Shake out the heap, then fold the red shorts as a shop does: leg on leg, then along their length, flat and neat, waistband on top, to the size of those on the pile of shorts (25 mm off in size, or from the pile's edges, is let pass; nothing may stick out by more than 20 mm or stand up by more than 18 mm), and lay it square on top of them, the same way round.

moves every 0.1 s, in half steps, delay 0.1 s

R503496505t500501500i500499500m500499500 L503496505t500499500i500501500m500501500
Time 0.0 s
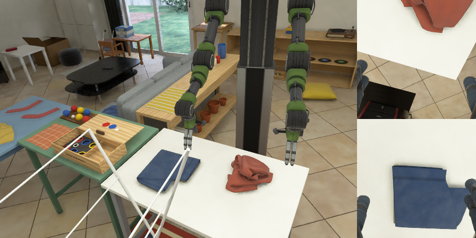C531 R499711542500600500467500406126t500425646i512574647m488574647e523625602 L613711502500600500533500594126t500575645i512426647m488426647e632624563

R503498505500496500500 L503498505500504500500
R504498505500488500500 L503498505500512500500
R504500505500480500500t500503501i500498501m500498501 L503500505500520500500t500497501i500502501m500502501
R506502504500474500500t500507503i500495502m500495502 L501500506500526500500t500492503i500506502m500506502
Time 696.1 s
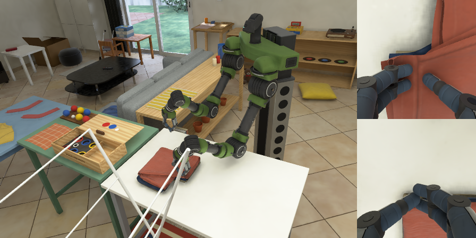C531 R466732603500600500592500462000t500497641i512503646m488503646e531728647 L481755530494600504416493554014t500517645i512486646m488486646e560744561

Rt500508495i500492496m500492496 Li500492502m500493502
Rt500501499i500497499m500497499 Lm500492502
Rt500495502i500502501m500502501
Rt500494503i500504502m500504502 Li500492502
Ri500504502
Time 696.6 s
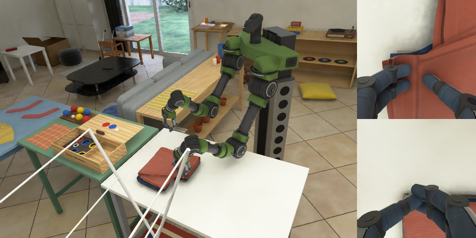C531 R466732603500600500592500462000t500498640i512503646m488503646e531728647 L481755530494600504416493554015t500517645i512485646m488485646e560744561

hold
Li500492503m500493503
L505504497t500501500
Rt500509496i500492496m500492496 L507504497m500492503
Rt500520489i500483491m500483491
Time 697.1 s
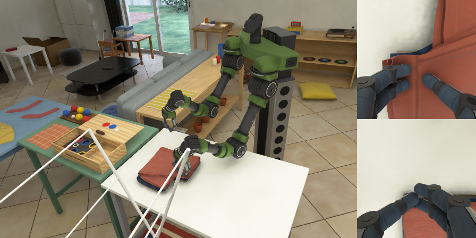C531 R466732603500600500592500462000t500494642i512506647m488505647e531728647 L481755529494600504416493554016t500517645i512484647m488484647e560744561

Rt500524485i500479488m500480488 L510506498
Rt500515490i500486492m500486492 L510506498
Rt500507496i500492496m500492496 L510504498m500493502
Rt500501499i500497499m500497499 L510504498
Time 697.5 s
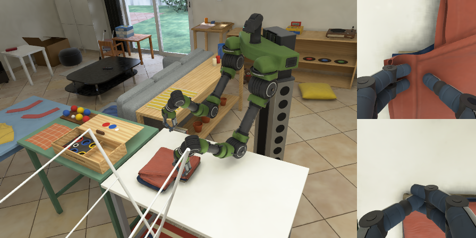C531 R466732603500600500592500462000t500501639i512501645m488501645e531728647 L482755529494600504416493554016t500517645i512484647m488484647e561744561

Rt500496502i500502501m500502501 L510506498
Rt500494503i500504502m500504502
L506504499
Rt500495502
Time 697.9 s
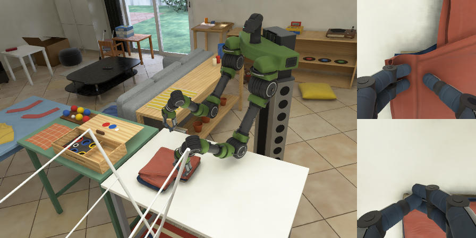C531 R466732603500600500592500462000t500498641i512504646m488503646e531728647 L482755529494600504416493554016t500517645i512484647m488484647e561745561

Li500492502
hold
hold
Rt500510496i500492496m500492496
